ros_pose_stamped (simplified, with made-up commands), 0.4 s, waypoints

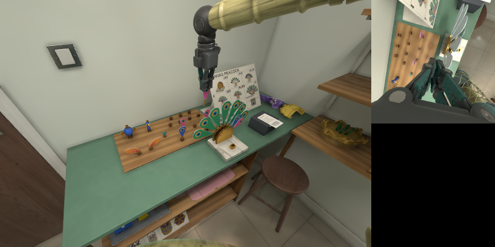R 743 -90 317, 7 -9 -99, -86 -50 -1, 2. Base. Head 0 39. Camera 136 0 596, 78 0 -63, 0 -100 0
pose: {position: {x: 0.7434, y: -0.0902, z: 0.3173}, orientation: {x: 0.866, y: -0.498, z: 0.051, w: 0.023}}
gripper: {position: 0.0020}
base: {forward: 0.0000, left: 0.0000, turn_left: 0.000}
head: {pan: -0.002, tilt: 0.679}

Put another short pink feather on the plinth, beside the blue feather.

pose: {position: {x: 0.7160, y: -0.1495, z: 0.3660}, orientation: {x: 0.866, y: -0.498, z: 0.033, w: 0.012}}
gripper: {position: 0.0000}
